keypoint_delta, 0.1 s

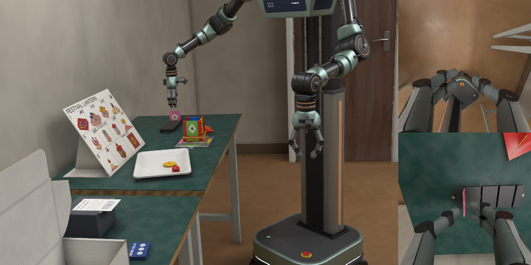R -167 474 2361, 0 100 -1, -18 -1 -98, 16, tips 0 -17 146, 12 16 147, -12 16 147. L 321 489 1449, 0 100 -1, -98 0 18, 26, tips 0 22 146, 12 -20 146, -12 -20 146. Base. Camera 583, -2 26 97, 100 7 0

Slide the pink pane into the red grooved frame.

R500505501498499498498500507i500499500m500499500 L500500500496500501505500499t500500500i500500500m500500500 B500500500
